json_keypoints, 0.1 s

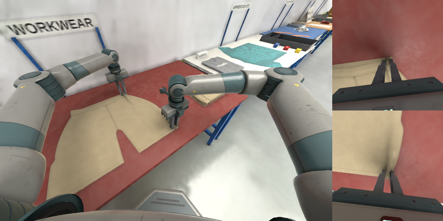R 493 -4 15, 0 1 -100, 65 -76 0, 17. L 749 371 15, 0 0 -100, 65 -76 1, 16. Base. Head 5 47. Camera 135 7 522, 68 6 -73, 8 -100 0
{"right": {"points": [493.3, -4.9, 134.6, 481.3, 10.0, 14.7, 505.5, -18.2, 14.5]}, "left": {"points": [748.7, 372.0, 135.4, 760.9, 357.7, 15.5, 737.3, 385.2, 15.3]}, "base": [0.0, 0.0, 0.000], "head": [0.085, 0.819]}

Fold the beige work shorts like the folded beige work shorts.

{"right": {"points": [490.2, -1.9, 131.7, 479.3, 11.0, 11.7, 501.4, -14.8, 11.8]}, "left": {"points": [746.3, 375.1, 131.6, 757.5, 362.4, 11.6, 735.8, 387.6, 11.6]}, "base": [-0.1, 0.1, 0.000]}
